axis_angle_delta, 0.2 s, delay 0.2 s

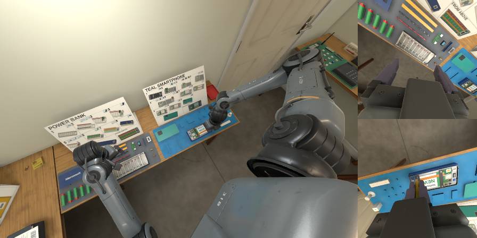R 218 -405 90, 0 0 -100, 48 88 0, 12. L 495 87 221, 0 0 -100, 0 -100 0, 94. Base. Head -52 66. Camera 197 -47 902, 25 -32 -91, -79 -62 0

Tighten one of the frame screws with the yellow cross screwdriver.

right position: 0.0 -0.1 -0.1; rotation: 0.00 0.00 -1.00 51.5; gripper: 0.8
left position: 0.0 0.0 0.0
base: 0.0 0.0 0.0
